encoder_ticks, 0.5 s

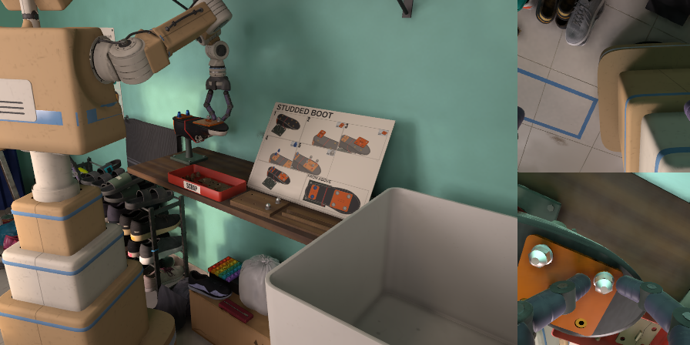R joints 123 30 -135 81 -67 30 -130, 462 -348 942, 0 0 -100, -6 -100 0, 20, tips 0 -19 146, 0 18 146. L joints 3 16 -36 119 35 -114 94, 272 218 727, 0 0 -100, 0 -100 0, 126, tips 0 75 146, 0 -74 147. Torso joints 463. Base. Camera -911 -860 1269, 91 24 -35, 25 -97 0
3445,2393,516,2965,1288,2395,564,20,0,-19,146,0,18,146,2079,2236,1644,3406,2450,745,3113,126,0,75,146,0,-74,147,463,0,0,2048

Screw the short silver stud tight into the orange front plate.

3445,2395,517,2969,1288,2393,568,0,0,-3,142,0,0,140,2079,2236,1644,3407,2450,745,3114,126,0,75,146,0,-74,147,463,0,0,2048
